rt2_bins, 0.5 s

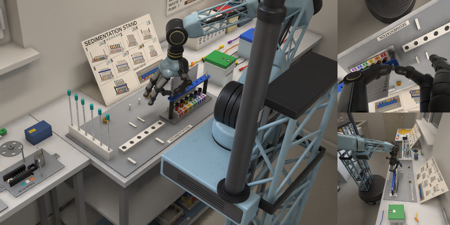R 485 -199 927, 0 0 -100, 50 87 0, 7, tips 0 -18 158, 30 99 173, 0 12 160, -30 100 174. Camera -419 969 1952, 49 -63 -60, -76 -65 6

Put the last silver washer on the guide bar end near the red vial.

0 128 128 128 128 128 130 241 128 125 129 128 128 128 128 132 130 128 128 128
